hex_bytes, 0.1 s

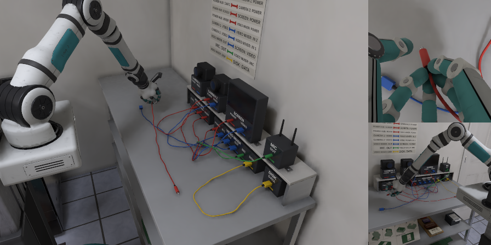R -158 667 1288, 28 82 50, -18 55 -81, 27, tips 0 -44 147, 11 -4 147, 6 7 147, -7 9 149, -7 -5 146. Base. Camera 755, 0 53 85, 100 0 0

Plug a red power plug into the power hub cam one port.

8427DF839827893877ECC800800800800800800800800800800800800800800800800800800
